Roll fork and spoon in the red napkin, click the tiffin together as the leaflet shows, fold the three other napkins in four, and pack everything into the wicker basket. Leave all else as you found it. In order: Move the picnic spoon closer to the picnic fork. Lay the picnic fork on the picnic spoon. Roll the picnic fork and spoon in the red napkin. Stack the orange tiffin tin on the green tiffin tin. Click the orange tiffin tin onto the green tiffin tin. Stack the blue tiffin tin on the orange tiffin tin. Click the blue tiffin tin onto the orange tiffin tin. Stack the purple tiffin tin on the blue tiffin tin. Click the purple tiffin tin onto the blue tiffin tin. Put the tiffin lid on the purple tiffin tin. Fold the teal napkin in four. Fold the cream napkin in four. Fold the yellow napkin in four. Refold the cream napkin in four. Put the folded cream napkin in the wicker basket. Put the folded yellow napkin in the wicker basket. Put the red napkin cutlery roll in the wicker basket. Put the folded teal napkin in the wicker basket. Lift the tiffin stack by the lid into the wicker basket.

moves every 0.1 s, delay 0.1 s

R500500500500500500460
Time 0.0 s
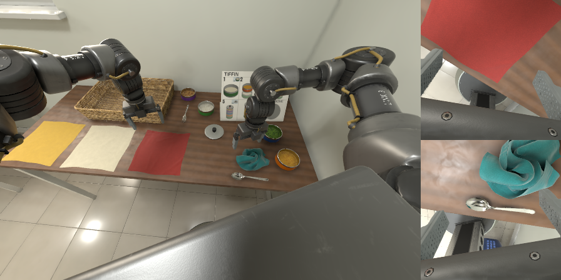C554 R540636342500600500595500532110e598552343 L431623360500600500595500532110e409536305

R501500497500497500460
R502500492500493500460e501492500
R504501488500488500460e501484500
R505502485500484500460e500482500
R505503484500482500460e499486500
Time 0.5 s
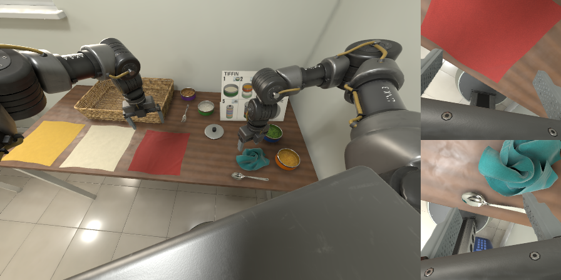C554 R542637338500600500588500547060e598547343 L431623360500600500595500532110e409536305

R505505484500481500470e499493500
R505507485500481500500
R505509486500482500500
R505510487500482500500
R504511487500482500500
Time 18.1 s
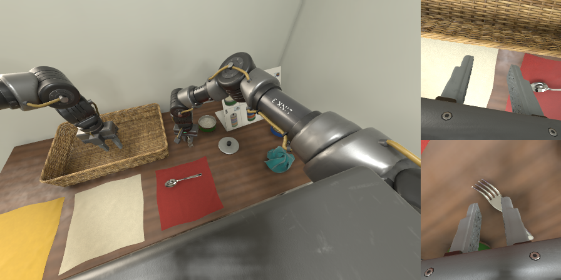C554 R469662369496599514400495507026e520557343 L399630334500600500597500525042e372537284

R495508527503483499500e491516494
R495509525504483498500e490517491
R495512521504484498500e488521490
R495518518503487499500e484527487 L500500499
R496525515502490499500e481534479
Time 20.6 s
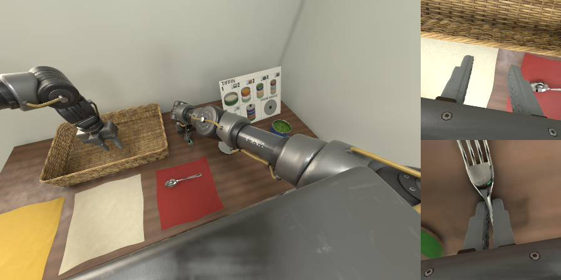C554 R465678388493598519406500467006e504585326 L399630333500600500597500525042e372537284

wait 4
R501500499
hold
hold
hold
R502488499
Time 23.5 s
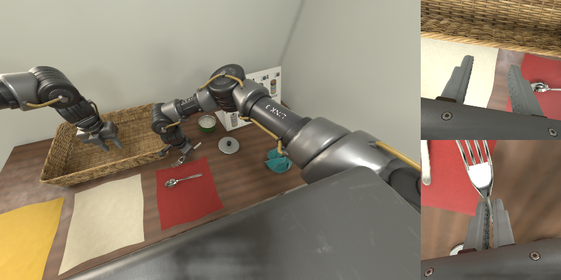C554 R471660342514598515427500568006e512562338 L399630333500600500597500525042e372537284

R495503469500518500500e486504491
R494504470499519500500e485507490
R494506471499518500500e485503489
R495509473500516500500e486506489
R496513475500514500500e489513490
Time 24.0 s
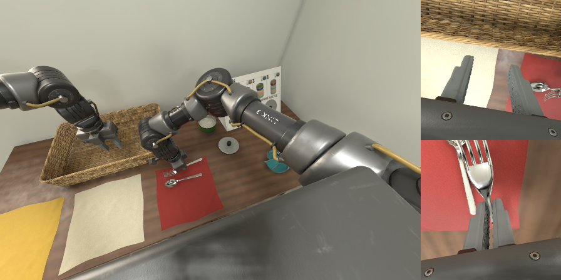C554 R468662326518598509454500589006e504562333 L399630333500600500597500525042e372537284

R497519482500508500500
R498521490500503500500
R500514496
R500504499
hold
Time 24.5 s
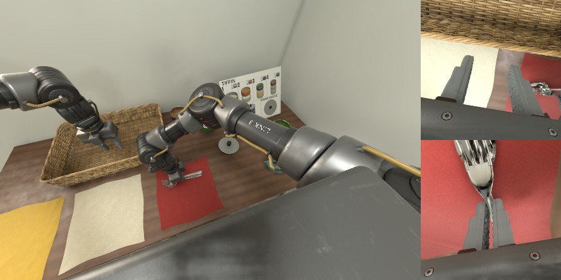C554 R466671318520598507467500594006e500570328 L399630333500600500597500525042e372537284

hold
hold
R500500500
R500502500
R501504499
R501505499
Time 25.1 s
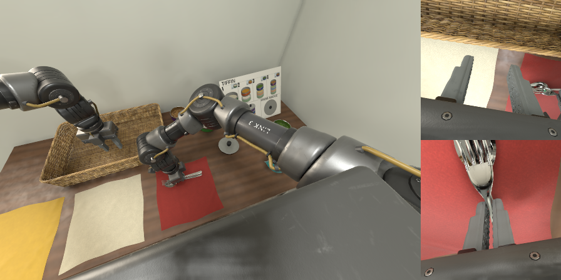C554 R466672318520598507467500594006e500570328 L399630333500600500597500525042e372537284

R500505499
R500505499
R500505500
R500505500
R500505500
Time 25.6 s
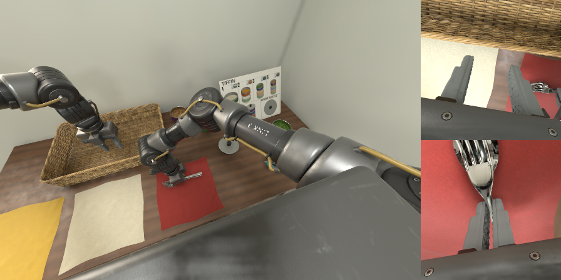C554 R467674317520598507467500594006e500572328 L399630333500600500597500525042e372537284

R500505500
R500500500
hold
hold
hold
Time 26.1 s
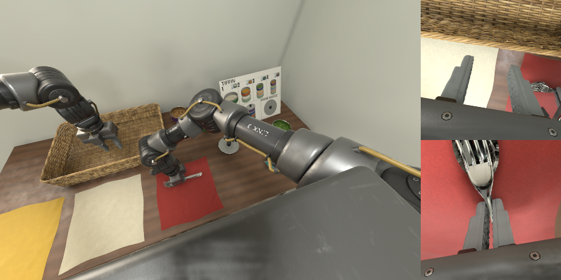C554 R466675317520598507467500594006e500573327 L399630333500600500597500525042e372537284

hold
hold
R501500500500500500514
hold
hold
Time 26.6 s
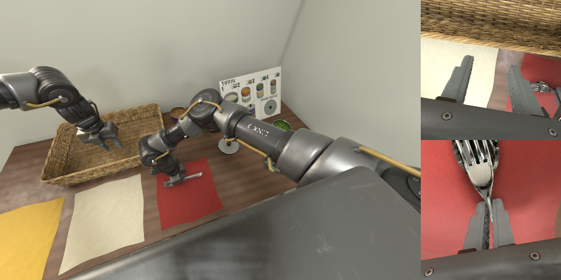C554 R467675317520598507467500594006e500573327 L399630333500600500597500525042e372537284

hold
hold
hold
hold
hold
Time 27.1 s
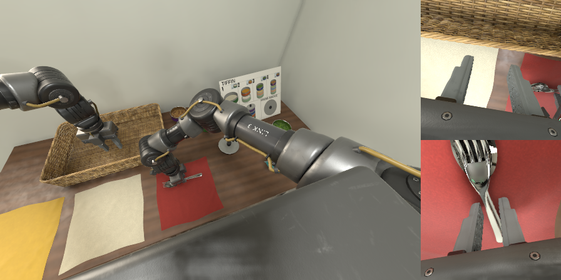C554 R467675317520598507467500594020e500573327 L399630333500600500597500525042e372537284

hold
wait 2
R500499500 L500499500
R500494500e500494500 L500494500e500494500
R500486500e500486500 L500486500e500486500
R500478499e501479501 L501478500e500480500
